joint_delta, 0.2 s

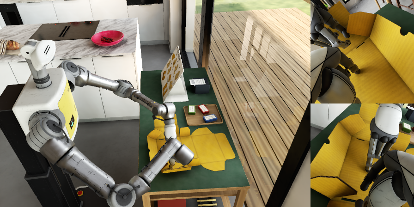R joints 40 32 -40 88 80 -78 -29, 590 -106 859, -29 0 -96, 21 98 -6, 9, tips 17 32 122, 19 68 123, 7 47 72, -11 45 64. L joints 43 31 -52 90 75 -62 -40, 606 45 834, 1 -1 -100, -1 100 -1, 72, tips 9 10 133, 16 -110 135, 7 -47 81, -11 -44 71. Torso joints 807. Base. Camera 469 -966 1967, 5 79 -61, 99 -11 -5

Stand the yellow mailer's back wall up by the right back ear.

R502499500497501499499509t499494500i499506500m500499507r500499505 L498494493482503499486485t502489503i504512503m500500500r500500500 T499 B500500500
